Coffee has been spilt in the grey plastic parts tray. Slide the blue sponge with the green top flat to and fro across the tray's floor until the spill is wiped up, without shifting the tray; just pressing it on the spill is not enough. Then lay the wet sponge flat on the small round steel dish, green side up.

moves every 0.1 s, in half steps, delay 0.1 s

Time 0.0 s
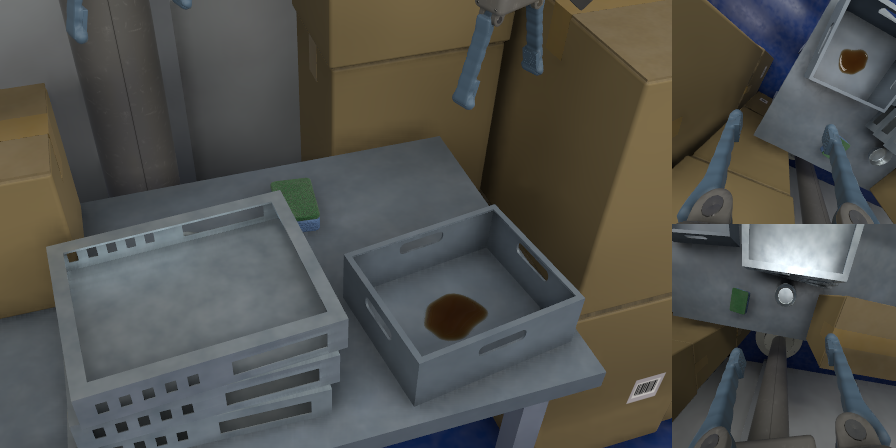C542 R439607466500600500422500438124e365547429 L558639480500600500422500438124e485600510

hold
L502496492504502495500
L507490481508504486500
L513482468515508475500
L518478459522510467497
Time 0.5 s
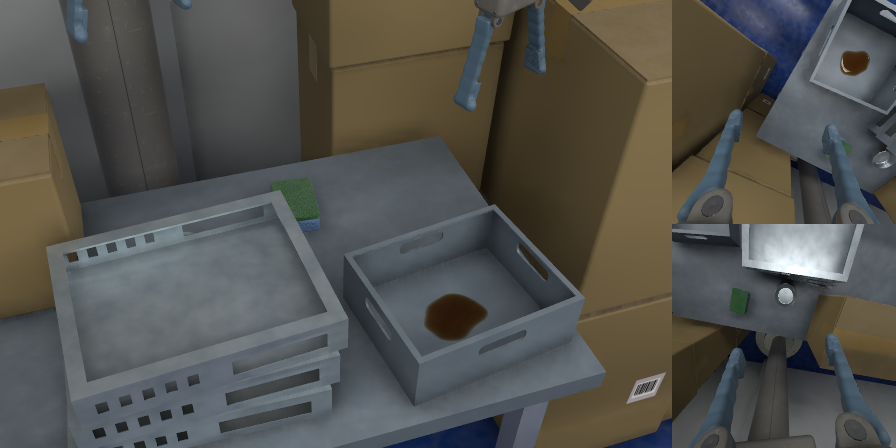C542 R439607466500600500422500438124e365547429 L559638478505600503421506439124e484600510

L520476454523512463500
L520474452524512461500
L520474452522512459500
L520476452520510458497
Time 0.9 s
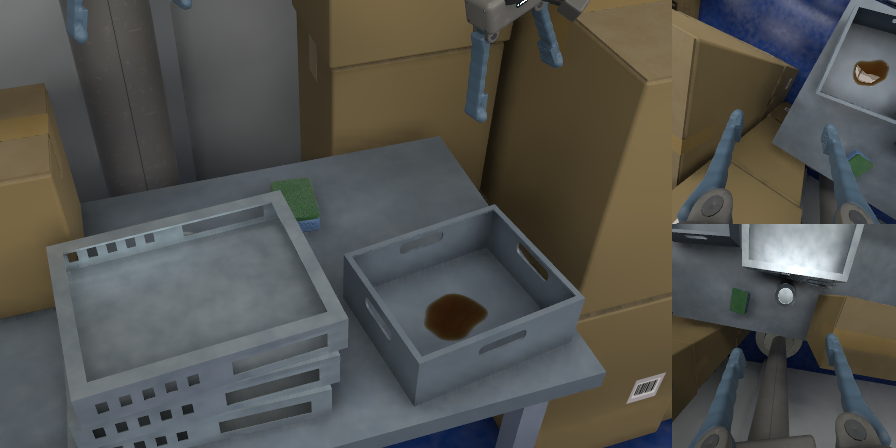C542 R439607466500600500422500438124e365547429 L562634470526595516421530447121e485600510

L518480451518510457500
L518484453516510457500
L520490454513512456500
L521496456509512455497
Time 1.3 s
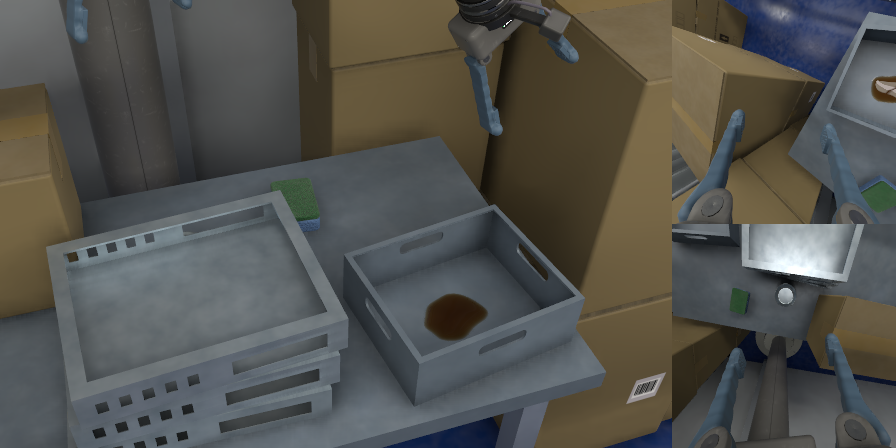C542 R439607466500600500422500438124e365547429 L565630462550583524429555456118e485600510

L520504460502514455500
L517512463499514454500
L509522469492516456500
L499532475485516458495
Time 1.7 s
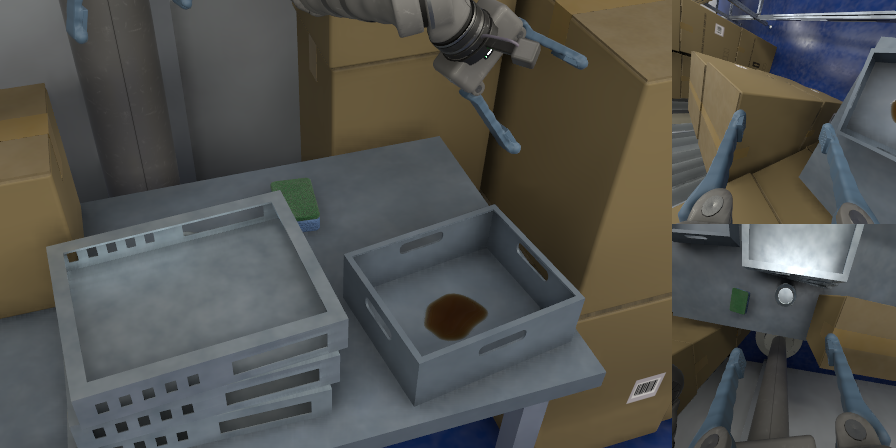C542 R439607466500600500422500438124e365547429 L568631456571567521443573462115e484607513

L484542485477518462500
L469550493472518467500e471626579
L450554500466520474500
L437556509462522479496
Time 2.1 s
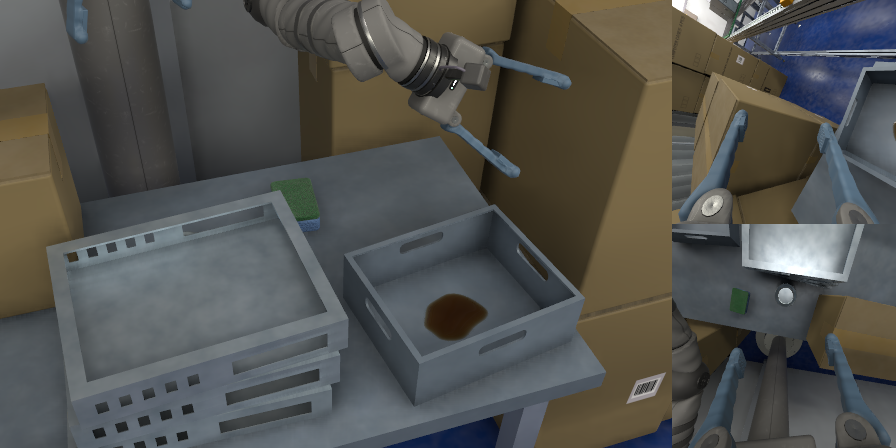C542 R439607466500600500422500438124e365547429 L565638453586551506456579457110e480625522

L427558515460524487500
L419560521461524491500
L414560523459524497500
L409560526462526504496
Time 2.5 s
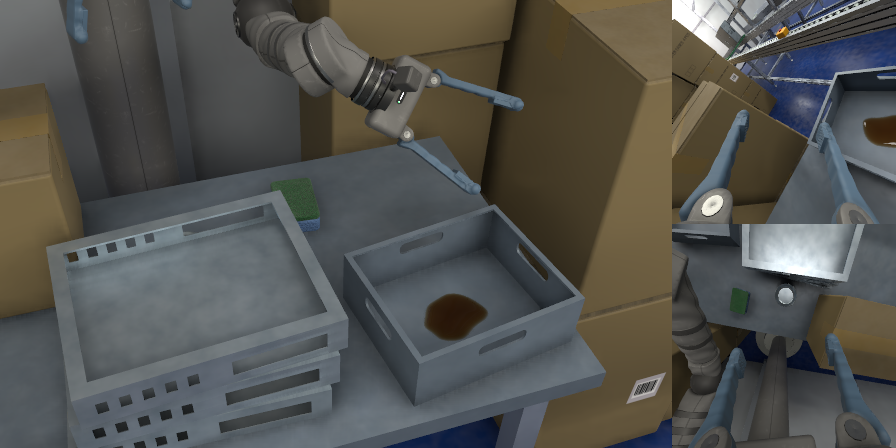C542 R440607466500600500422500438124e365547429 L553648455589543483455571446106e473644540

L408558530462526508500e466566626
L406556531465528513500
L405554533468530518500
L403552533473530523496
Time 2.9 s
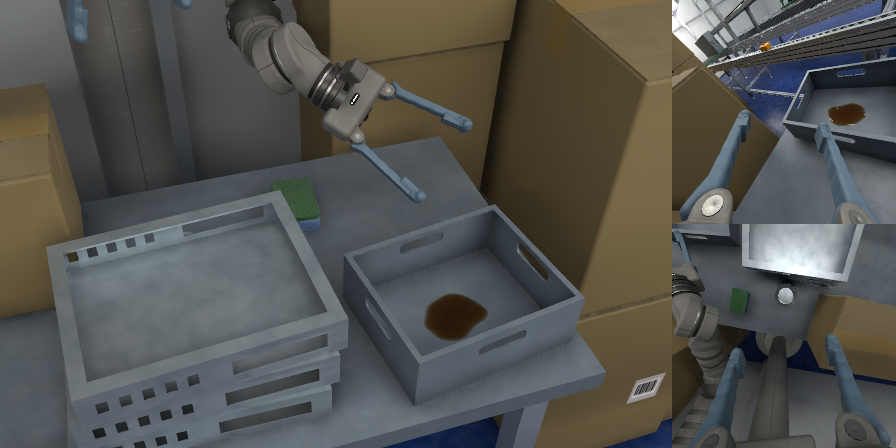C542 R439607466500600500422500438124e365547429 L537658460582541460443556440102e466657561

L405550535477530529500
L405546535483530530500e487518604
L404540537490532535500
L406536538496532536496
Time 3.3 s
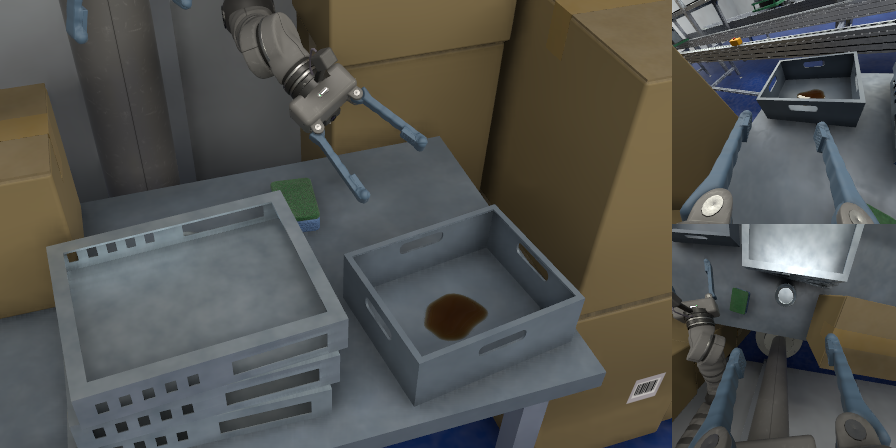C542 R439607466500600500422500438124e365547429 L521666466566547441425537445098e462662580

L409532536502530538500
L413530535508528538500
L415526534515526535500
L420522533521526535497e495500509
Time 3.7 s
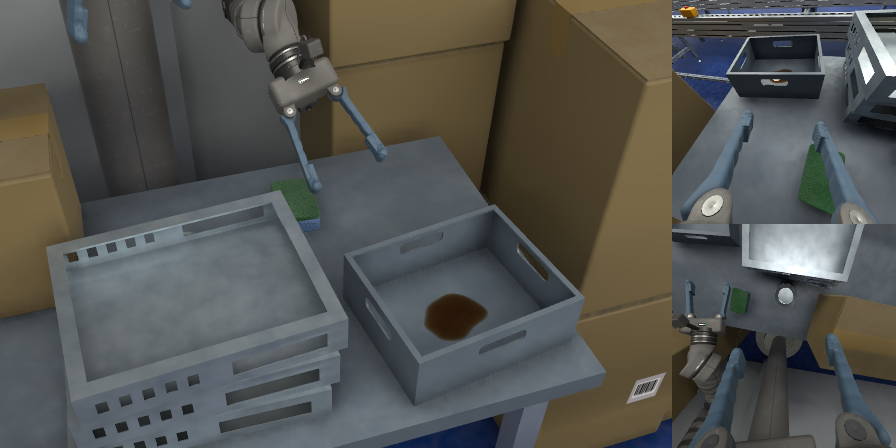C542 R439607466500600500422500438124e365547429 L505672473544559432411520460094e460663592

L422520534526524532500
L424516532529524531500
L429514530530520527500
L441510525528516525500
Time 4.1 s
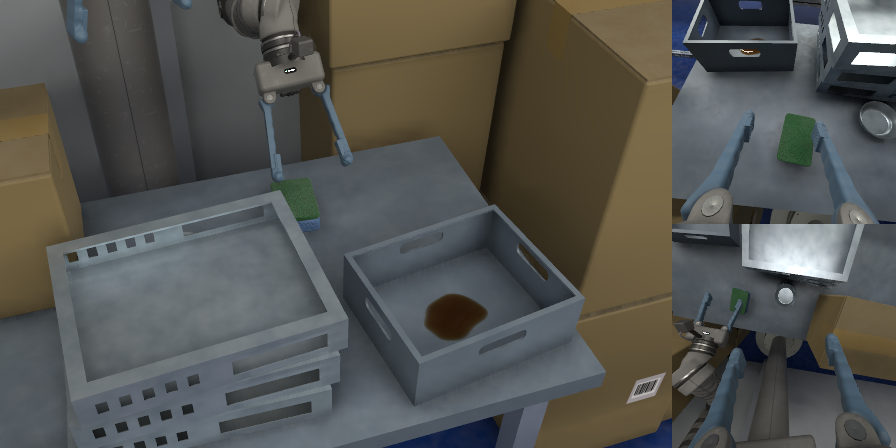C542 R439607466500600500422500438124e365547429 L492675478522574437404507474091e458663593

L460508518522510517500
L478504510
hold
hold
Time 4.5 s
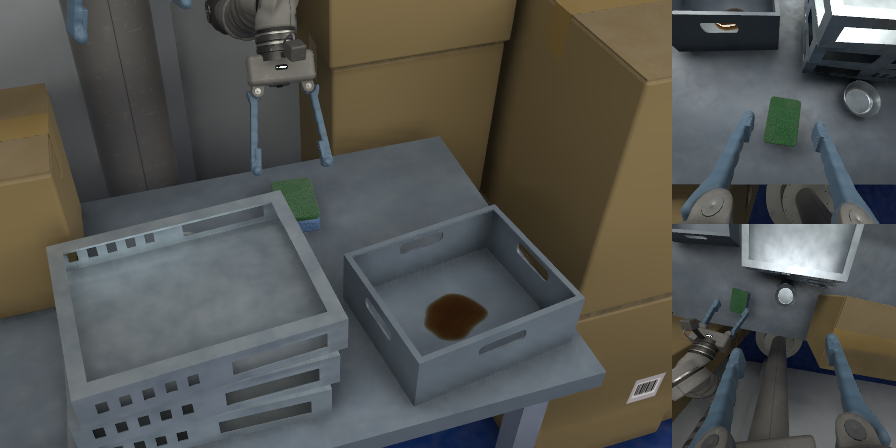C542 R439607466500600500422500438124e365547429 L485676481511583445402500481091e453663586

hold
L502518494500500500497
L501538488500500500495
L502556484
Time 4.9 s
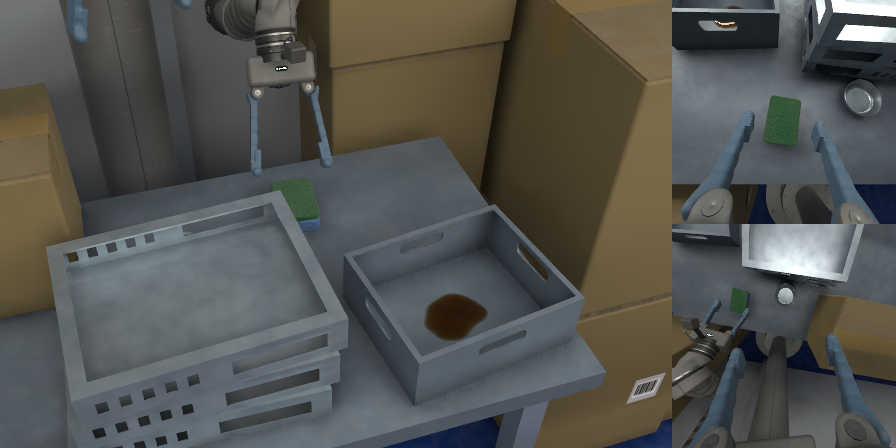C542 R439607466500600500422500438124e365547429 L485677481511583445402500481091e453663586

L503564482500500500494
L505562483
L502552484
L503534490
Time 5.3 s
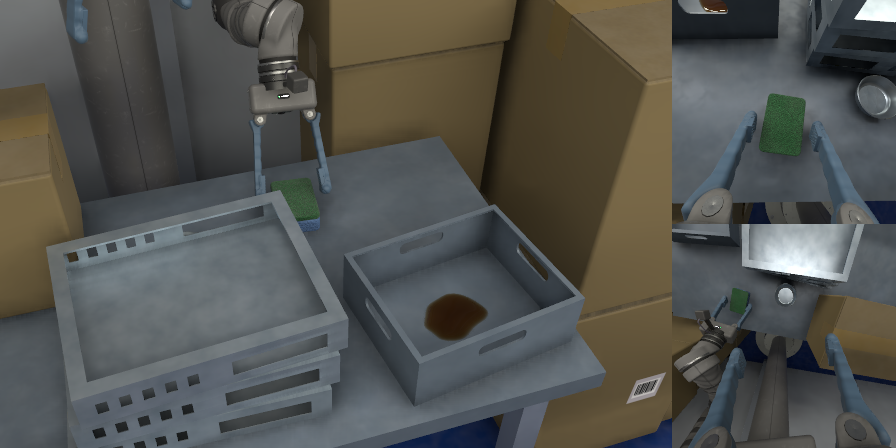C542 R439607466500600500422500438124e365547429 L486688478511583445402500480084e456663589

hold
hold
L500502500500500500465
hold
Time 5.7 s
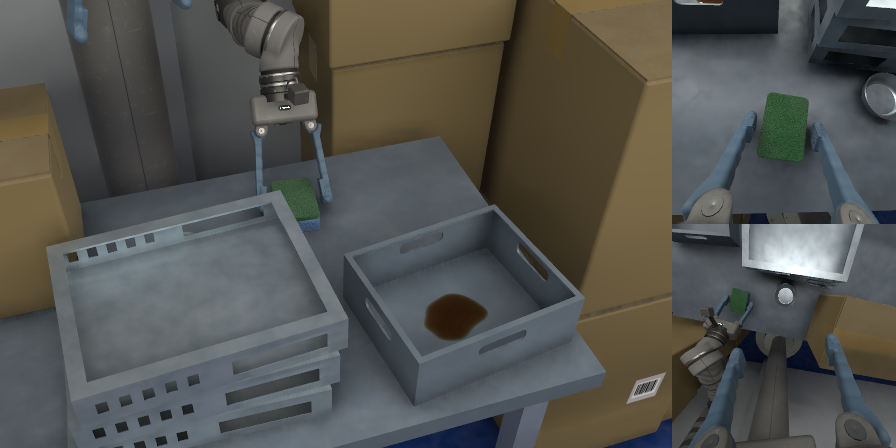C542 R439607466500600500422500438124e365547429 L486691477511583445402500481084e457663589

hold
hold
hold
hold
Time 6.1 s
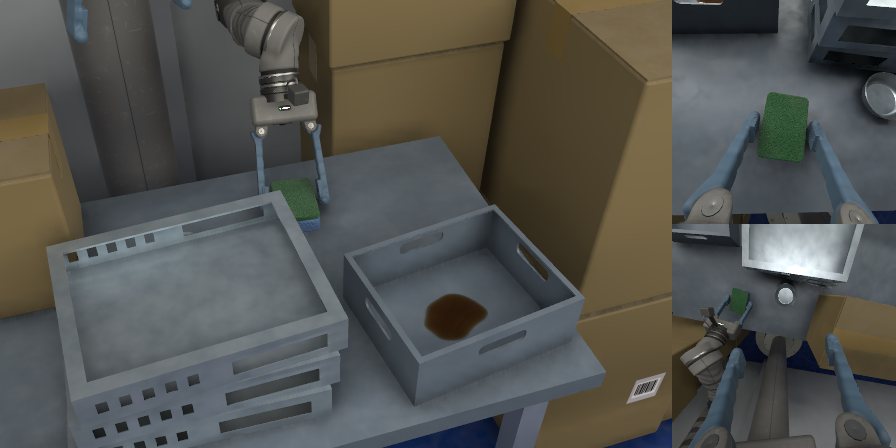C542 R439607466500600500422500438124e365547429 L486691477511583445402500481063e457663589

hold
hold
hold
L500500500500500500497
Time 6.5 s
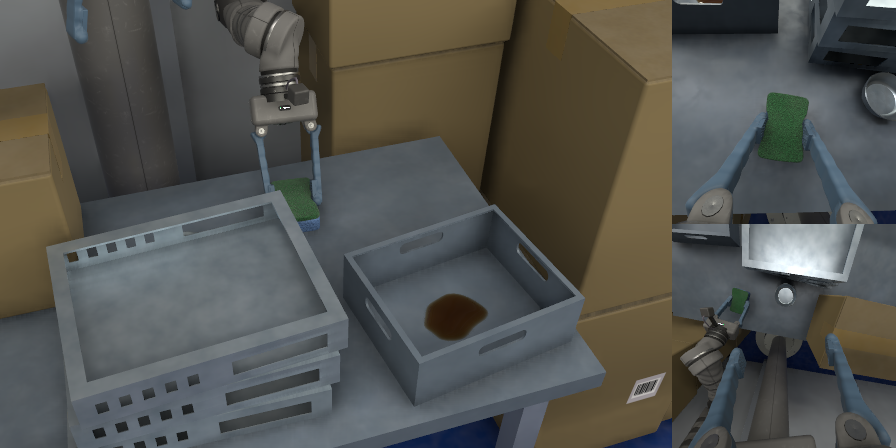C542 R439607466500600500422500438124e365547429 L486691477511583445402500481051e457663589

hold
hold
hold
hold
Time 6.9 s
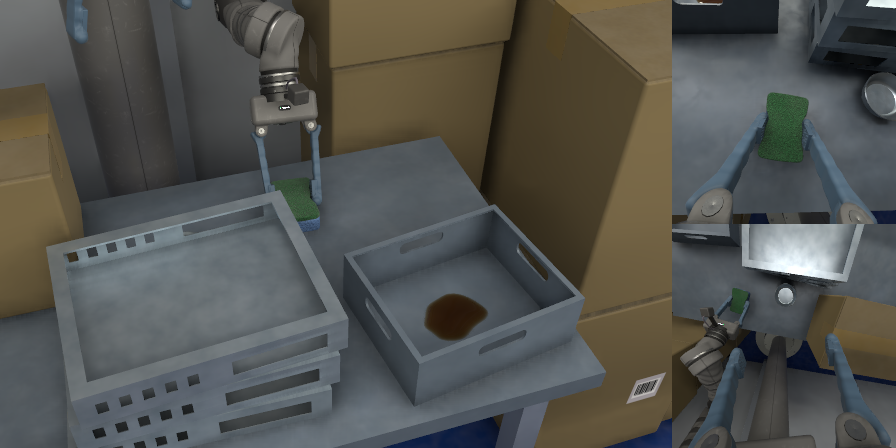C542 R439607466500600500422500438124e365547429 L486691477511583445402500481050e457663589

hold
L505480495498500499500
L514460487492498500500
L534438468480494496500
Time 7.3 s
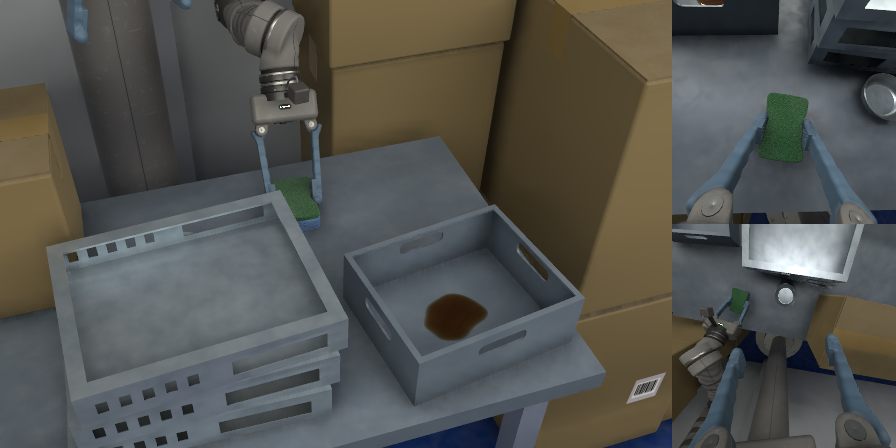C542 R439607466500600500422500438124e365547429 L486689477511582445402500481050e457663589

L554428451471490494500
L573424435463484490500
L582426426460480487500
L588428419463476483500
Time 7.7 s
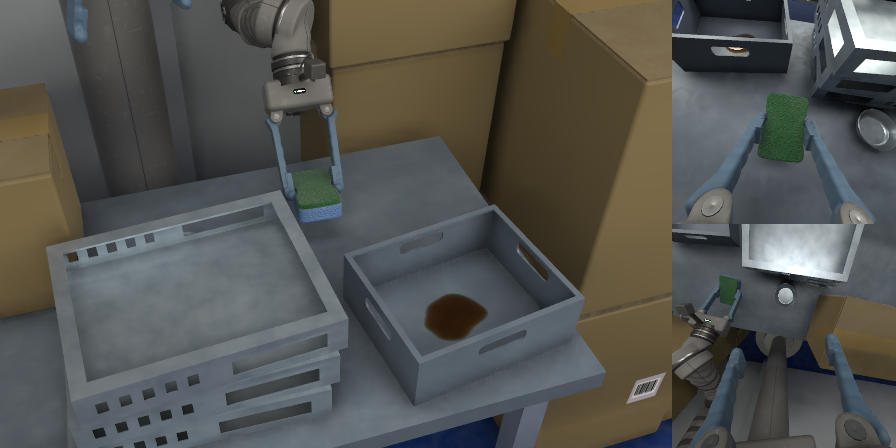C542 R439607466500600500422500438124e365547429 L495678468518572433403500474055e461663587

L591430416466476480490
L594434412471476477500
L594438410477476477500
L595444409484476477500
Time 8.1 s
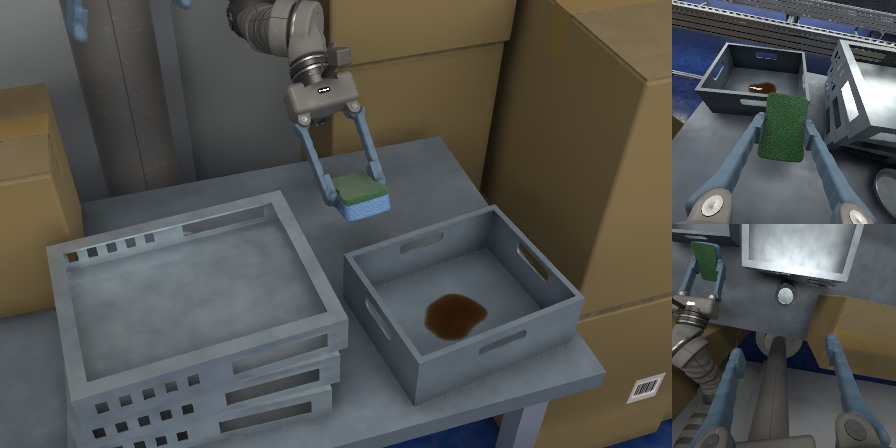C542 R439607466500600500422500438124e365547429 L511666454535556425408505461055e464661579

L595452407492476477500
L596464405500476477495e527460389
L593476408505476481500e532452387
L564486435506484487500
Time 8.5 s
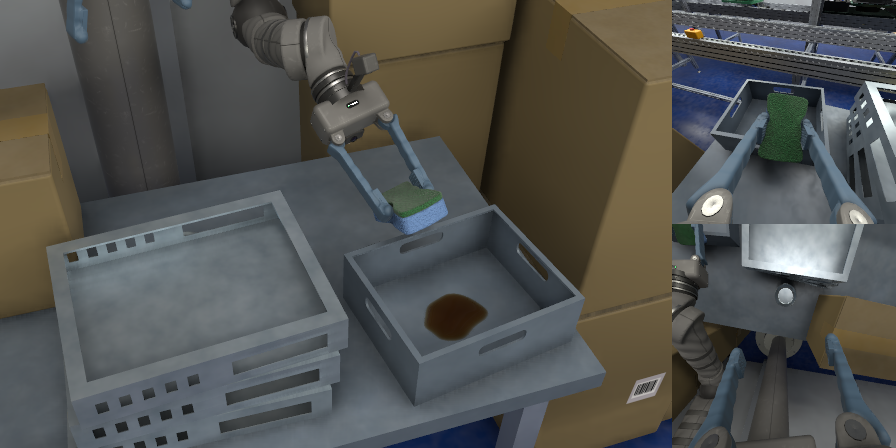C542 R439607466500600500422500438124e365547429 L527659438552547428416514448047e468657562

hold
hold
L502502499
hold
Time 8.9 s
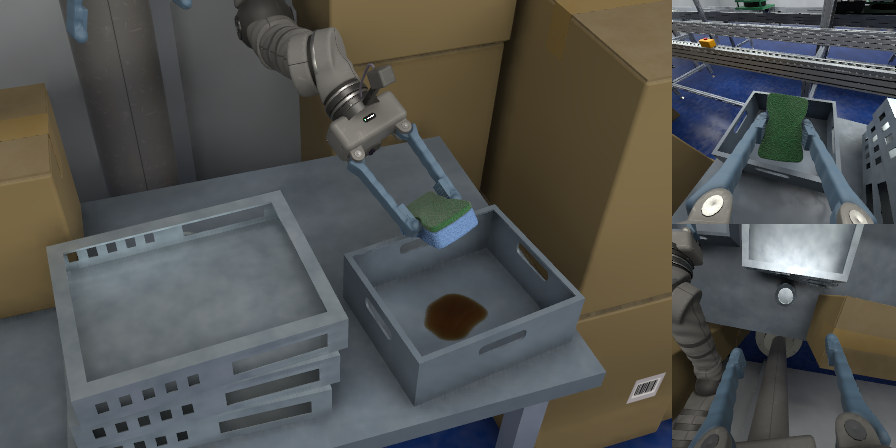C542 R439607466500600500422500438124e365547429 L533657432557546432419518444049e471652552

hold
L500500500
L501500498
L514502487504498499500
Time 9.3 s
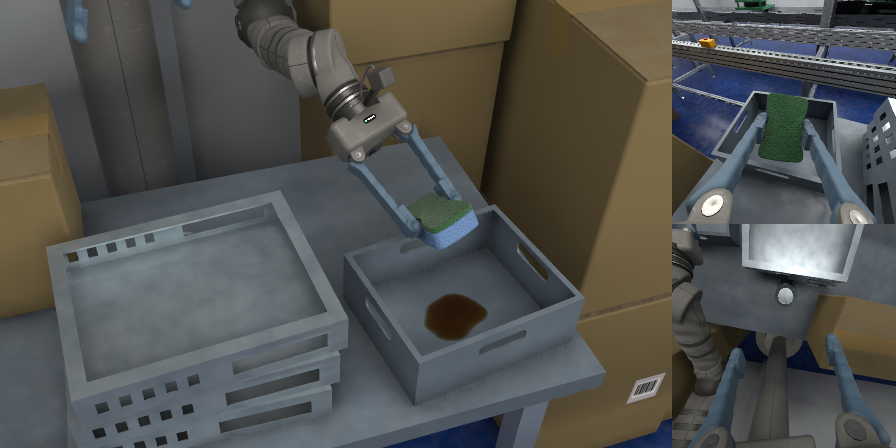C542 R440607466500600500422500438124e365547429 L533658432557546432419519444049e472652552

L530508473511494497500
L554514449522490496500
L572520431530484496500
L574518421534482504500
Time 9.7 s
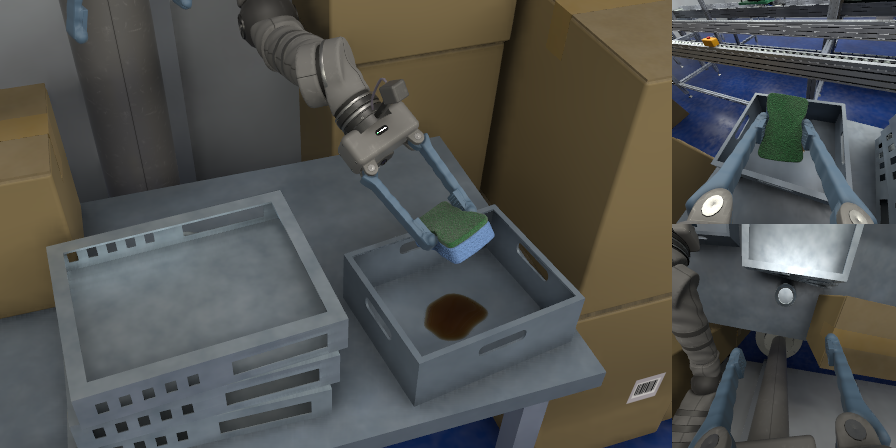C542 R439607466500600500422500438124e365547429 L539659427561550438422524443049e474648546

L565516425532480513500
L540506447523482527500
L516500471514484537500
L500496500504490543500
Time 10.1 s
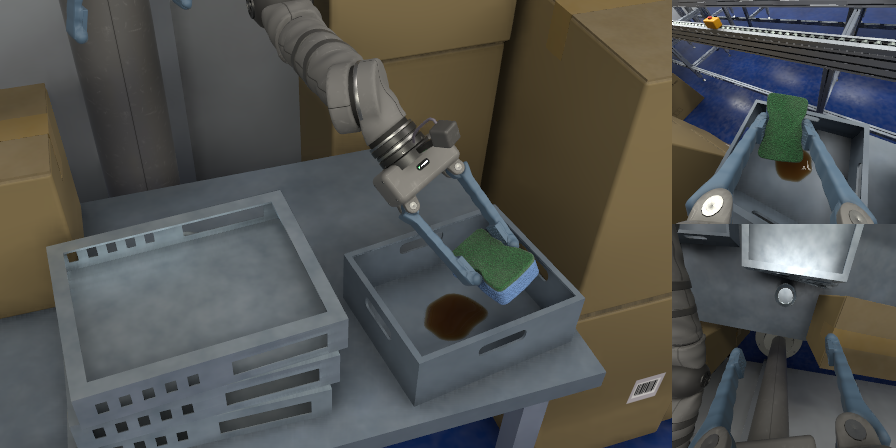C542 R439607466500600500422500438124e365546429 L550662415561564455426528439049e480628525

L495494517496496545500
L497494526490500541500
L499494527488502534500
L500496521491502523500
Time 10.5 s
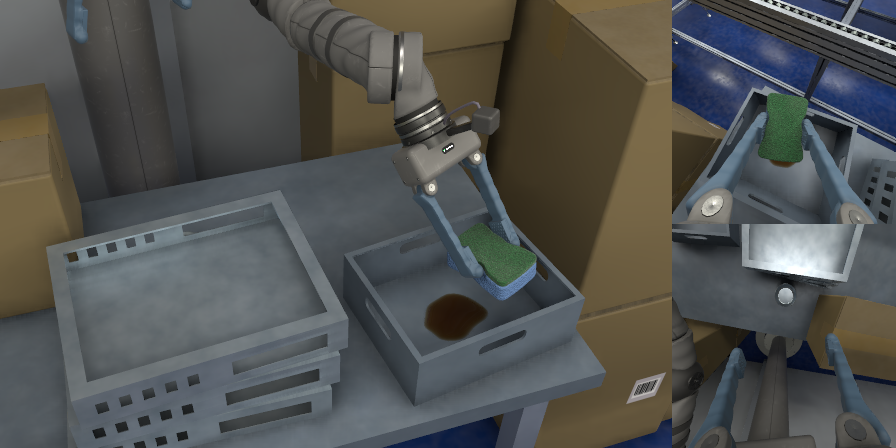C542 R439607466500600500422500438124e365547429 L549661418545577454423507436049e482622521

hold
hold
L500500500
hold
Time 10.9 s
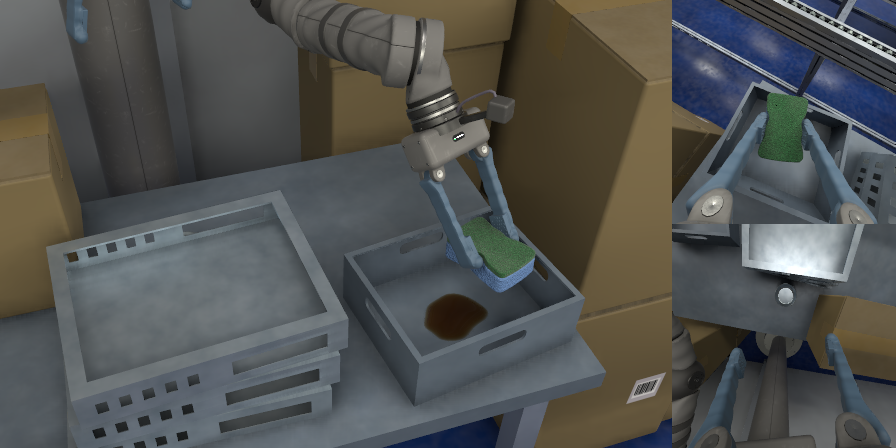C542 R439607466500600500422500438124e365547429 L549661420539579452422500437049e482624522

hold
L498520506502494501500
L499544512501488502500
L496580520505480505500
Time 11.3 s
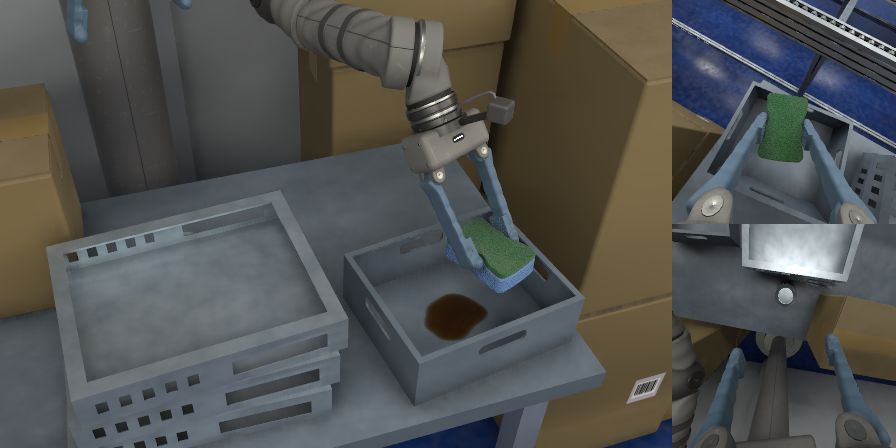C542 R439607466500600500422500438124e365547429 L549662420540579453423500436049e482624522

L497602524505472505500
L497616526507468506500
L498614522507470506500
L499594516505478505500
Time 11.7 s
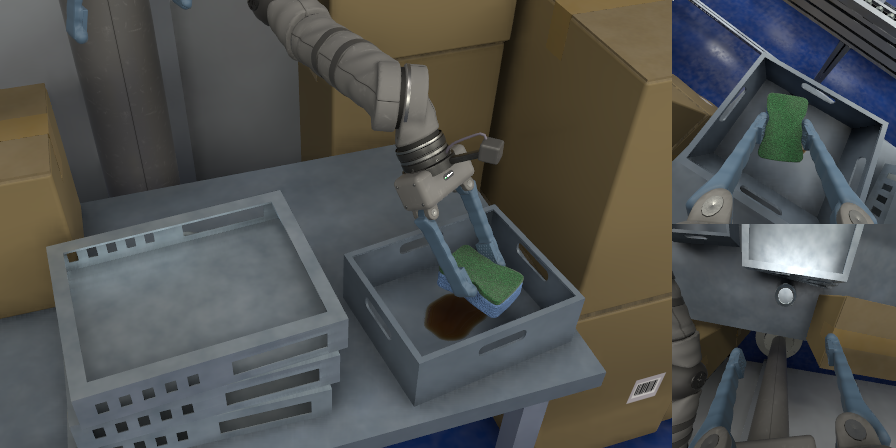C542 R439607466500600500422500438124e365547429 L549679424544582462434500424049e481625523

L498568508
L485540500500508500500
L471518492500524500500
L462506487500536500500
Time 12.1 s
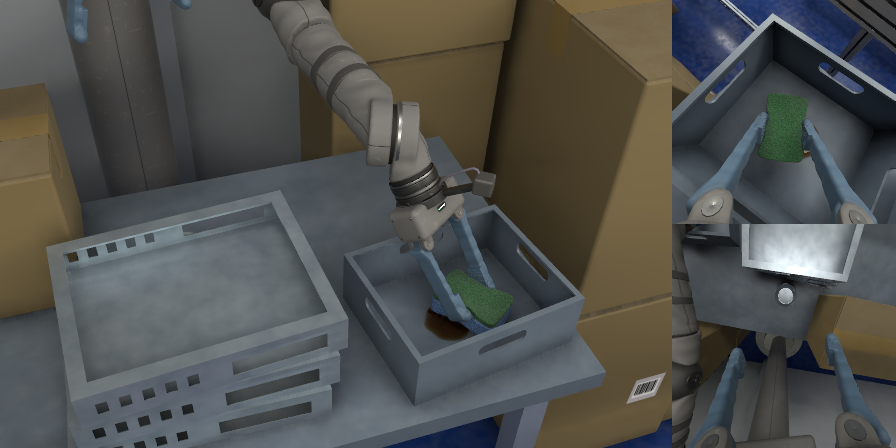C542 R439607466500600500422500438124e365547429 L548690425544583465438500422049e483623522

L454502485500542500500
L452502484500544500500
L452502484500546500500e498526522
L454502485500544500500
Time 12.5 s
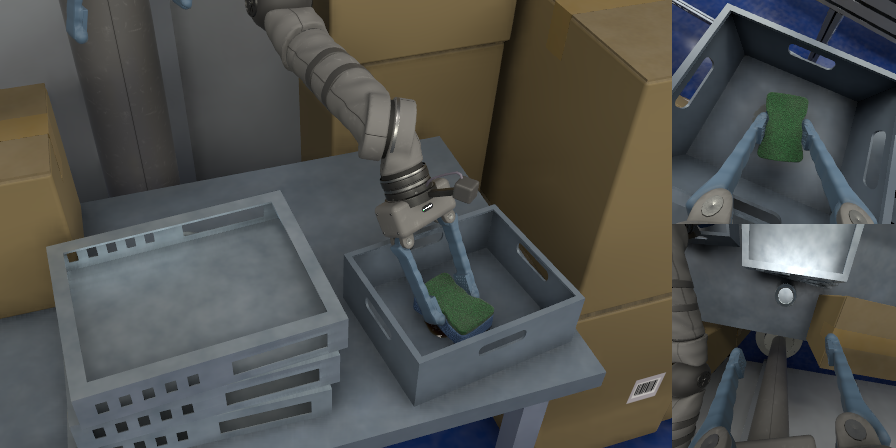C542 R439607466500600500422500438124e365547429 L540690423535583456421500439049e480629525

L460502487500538500500
L484502498499514502500
L512500508499488502500
L535500516499466502500
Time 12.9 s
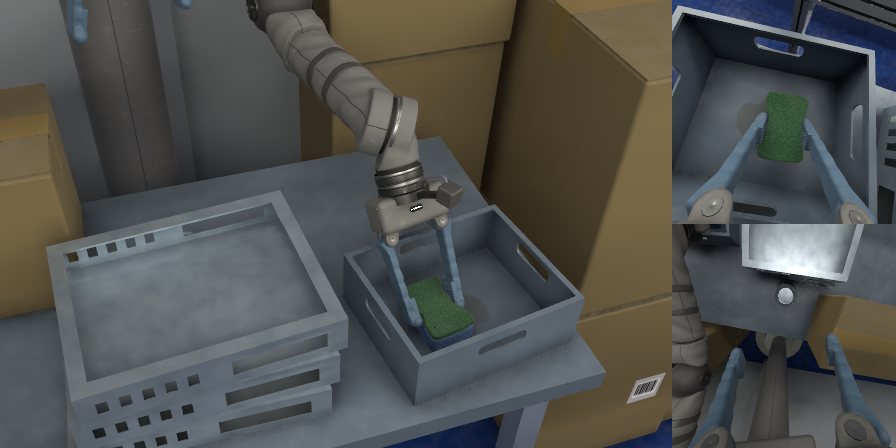C542 R439607466500600500422500438124e365547429 L535690421527583451412500453049e480632528

L546500521500456500500
L550502523500452500500
L550502523500452500500
L548502522500452500500
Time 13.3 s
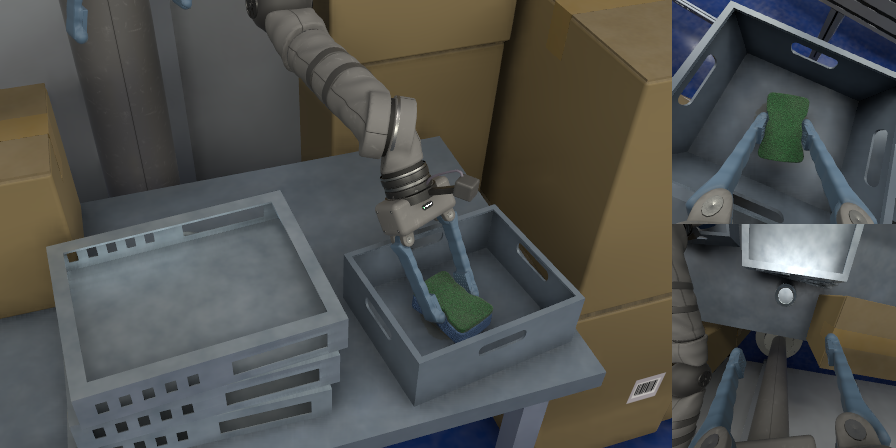C542 R439607466500600500422500438124e365547429 L542690424537583458426499433049e480630526

L540500520501458498500
L517500507501484498500
L490500491501512498500
L469502479500534500500
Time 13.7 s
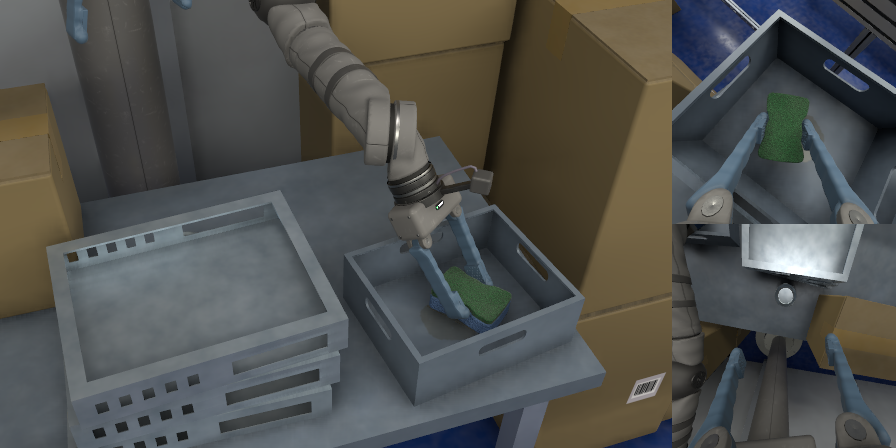C542 R439607466500600500422500438124e365547429 L548690427545583466440500420049e482626523

L458502473500544500500
L452500470500548500500
L452500470500548500500
L454500470500548500500
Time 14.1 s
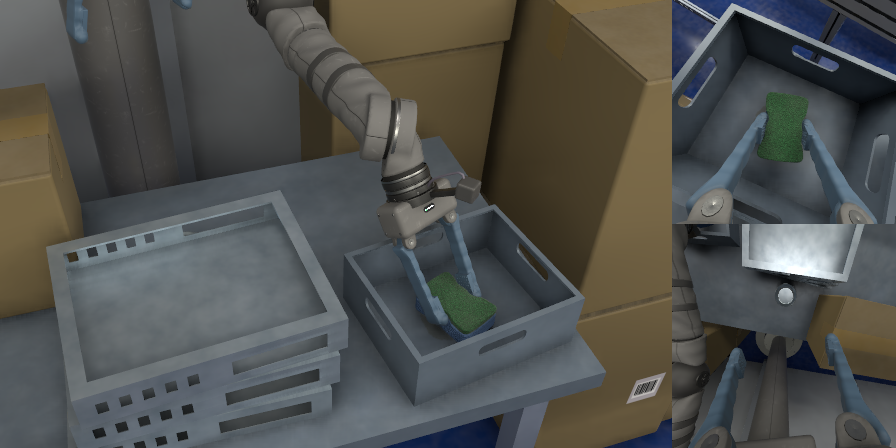C542 R439607466500600500422500438124e365547429 L541690423535583456422500437049e481628525

L462500474500542500500
L484500489499518502500
L512500503499490502500
L531502515499468502500
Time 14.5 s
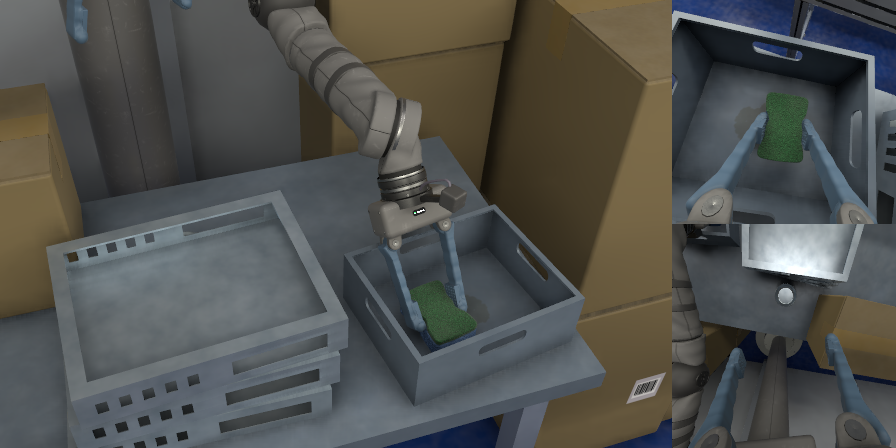C542 R439607466500600500422500438124e365547429 L536690419526583451412500453049e481629526

L542502520500460500500
L546502521500456500500
L546500521500456500500
L544500521500456500500
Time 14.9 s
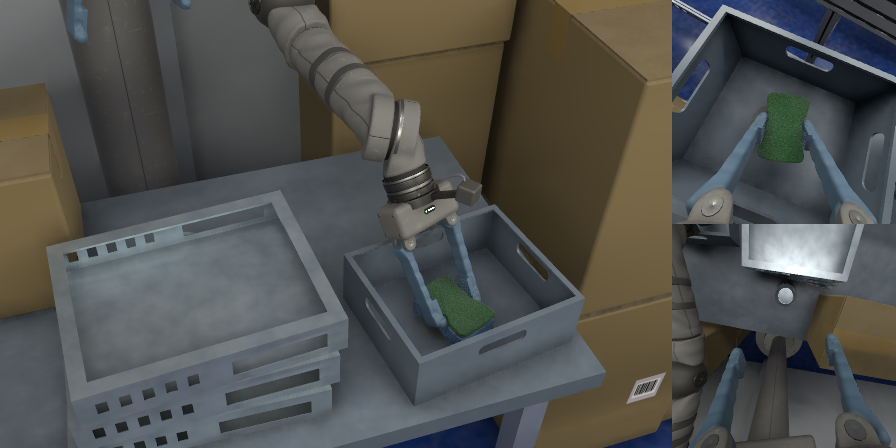C542 R439607466500600500422500438124e365547429 L542690422536583457424499435049e481627525

L540498520501460498500
L527482514501472498500
L510460507
L494428498497498497500
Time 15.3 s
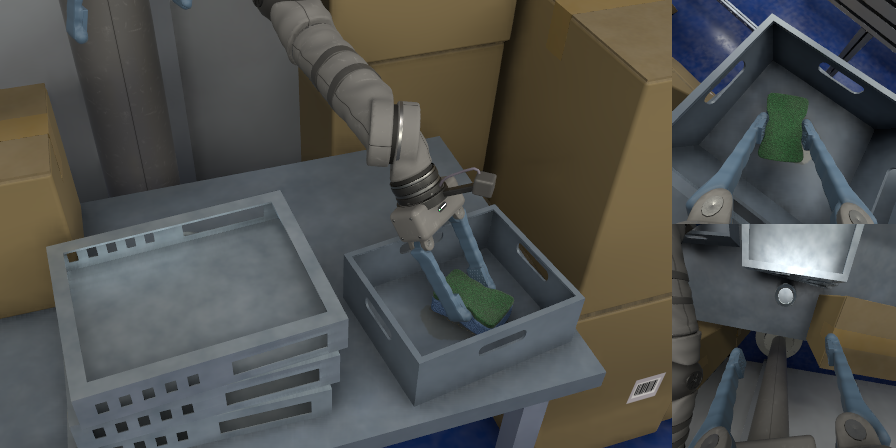C542 R440607466500600500422500438124e365547429 L549689425545583466440500420049e483623522

L483406495495504495500e480528513
L475394493496506493500e489528518
L471394492496506493500e499520516
L472412490495506495500e505510510
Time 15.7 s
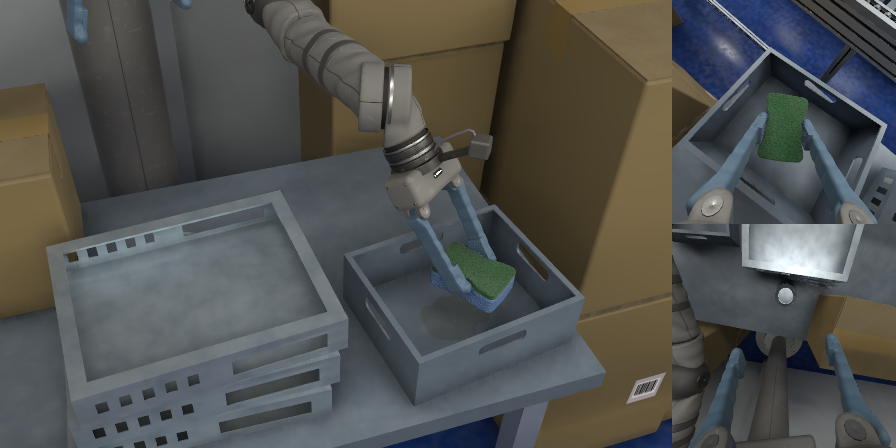C542 R440607466500600500422500438124e365547429 L546674425547581463438500421049e480627523

L476436491e503504505
L487464496499502498500
hold
hold
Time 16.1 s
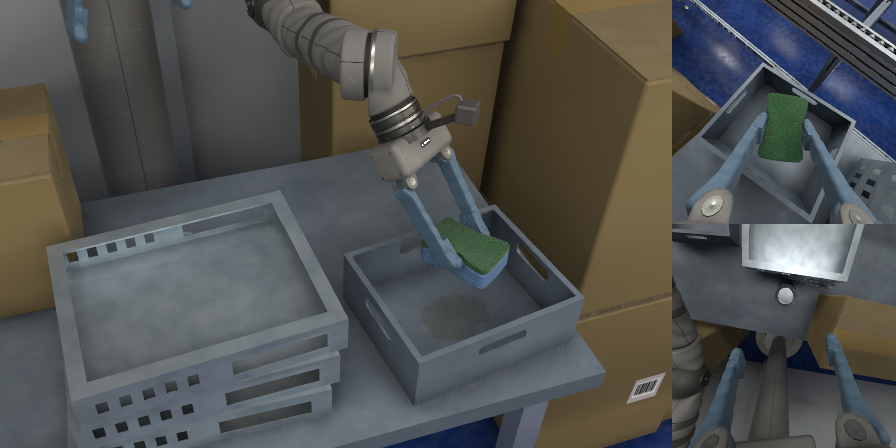C542 R439607466500600500422500438124e365547429 L542663423548579461437500423049e480628525

hold
hold
L492496506491500495500
L484492514480500488500
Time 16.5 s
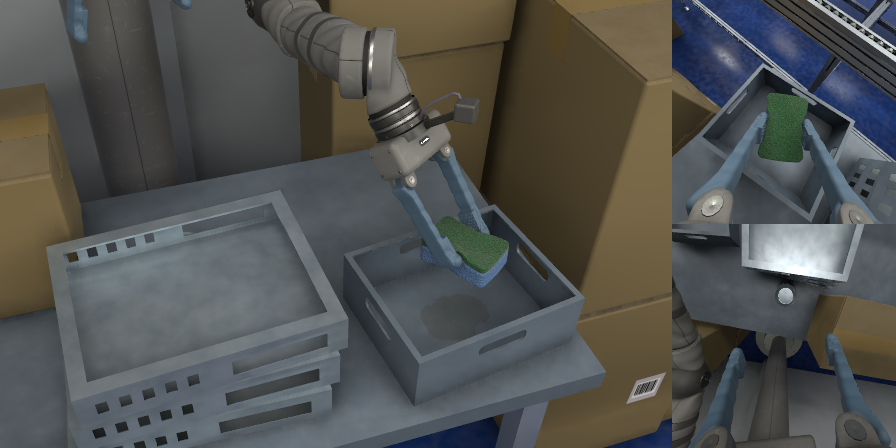C542 R439607466500600500422500438124e365547429 L542663423548579461437500423049e480628525

L474486524470500483500
L466482530462502481500
L459480536457502484500
L449480541454504487500
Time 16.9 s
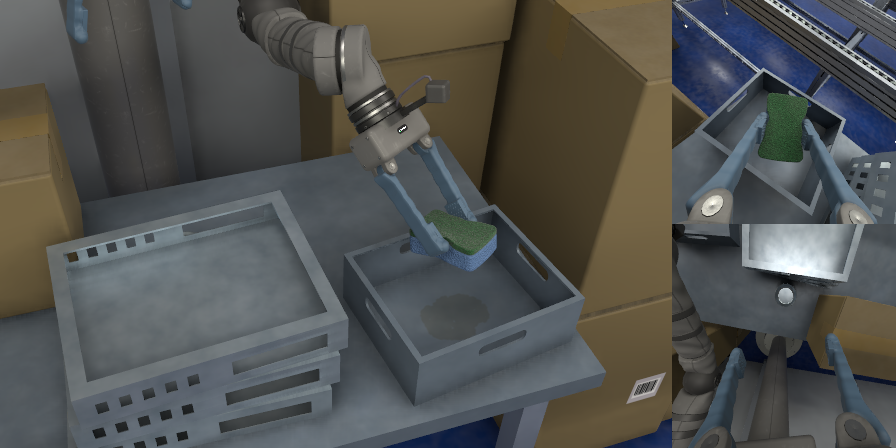C542 R440607466500600500422500438124e365547429 L538660427554566448436492423049e475639534

L439480547452506493500
L427482552452508499500e465570621
L413486558456512508500
L403490564460516516500
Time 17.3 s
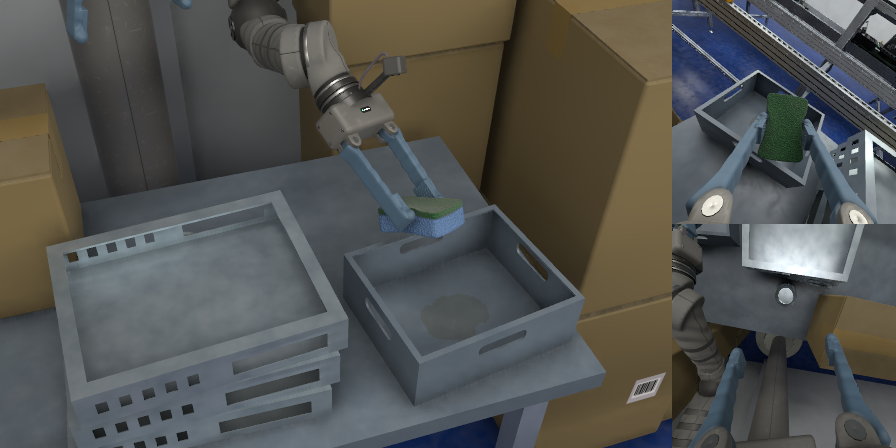C542 R439607466500600500422500438124e365547429 L527657435554547431433474430049e469653553

L393492567468520524500
L389494568474522532500e471530610
L389496568485524537500e479520594
L391500567495524540500e488514580
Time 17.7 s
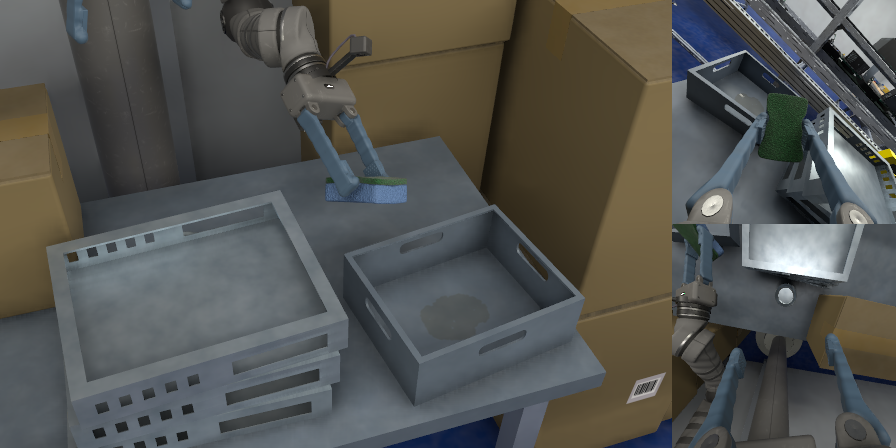C542 R439607466500600500422500438124e365547429 L509656447540540417432453444049e462661573

L396500564505526539500
L401502561512526539500
L409502557519528535500
L414504552524528532500
